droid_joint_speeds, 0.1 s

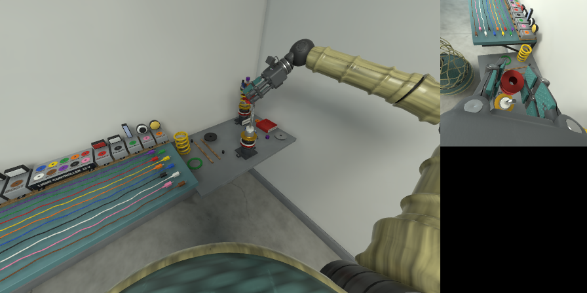R joints 118 65 76 100 144 69 -56, 714 -261 1085, 4 76 -65, 100 -5 0, 40. Torso joints 487. Base. Camera 132 -17 1342, 73 -14 -67, -19 -98 0

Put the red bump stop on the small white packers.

[0.02, 0.02, -0.02, -0.13, -0.05, 0.08, -0.03, 0.75, 0.001, 0.000, 0.000, 0.00]
